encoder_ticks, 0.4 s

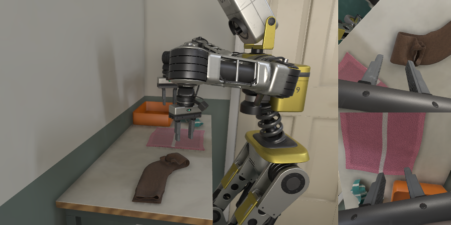R joints 125 60 -124 126 -77 79 -41, 350 -239 961, 0 0 -100, 98 18 0, 37. L joints 100 27 -105 127 -90 76 -145, 299 60 902, 1 0 -100, 90 45 1, 45. Torso joints 384. Base. Camera 377 918 1227, -2 -96 -26, -100 2 2
3475,2736,639,3481,1167,2943,1580,37,3186,2353,849,3493,1027,2913,404,45,384,0,0,2048

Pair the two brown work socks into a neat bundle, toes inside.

3475,2736,639,3480,1167,2942,1580,37,3160,2347,828,3480,993,2899,402,45,384,0,0,2048
